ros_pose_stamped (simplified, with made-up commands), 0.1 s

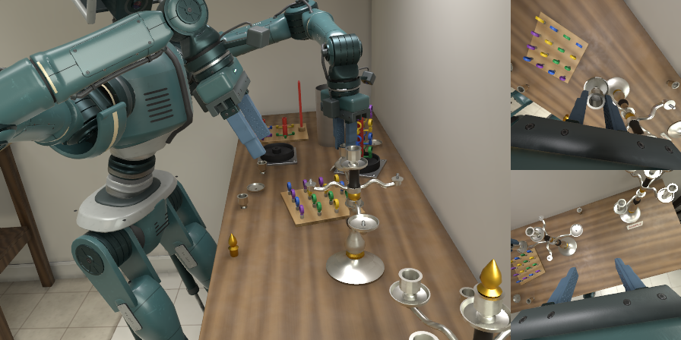R 435 -254 1183, 42 12 -90, 27 -96 0, 68. L 488 90 1036, 0 0 -100, 77 -64 0, 28. Base. Camera 708 -873 1439, -38 83 -41, 92 37 -10
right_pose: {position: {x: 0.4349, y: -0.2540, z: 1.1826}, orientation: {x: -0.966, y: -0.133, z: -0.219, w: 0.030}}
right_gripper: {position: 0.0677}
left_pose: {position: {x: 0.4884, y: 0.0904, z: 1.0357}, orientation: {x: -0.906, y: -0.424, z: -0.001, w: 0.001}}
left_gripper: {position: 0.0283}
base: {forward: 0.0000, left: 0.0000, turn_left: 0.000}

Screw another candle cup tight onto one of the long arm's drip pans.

right_pose: {position: {x: 0.4347, y: -0.2541, z: 1.1826}, orientation: {x: -0.966, y: -0.133, z: -0.219, w: 0.030}}
left_pose: {position: {x: 0.4905, y: 0.0917, z: 1.0268}, orientation: {x: -0.906, y: -0.424, z: -0.002, w: 0.001}}
left_gripper: {position: 0.0009}
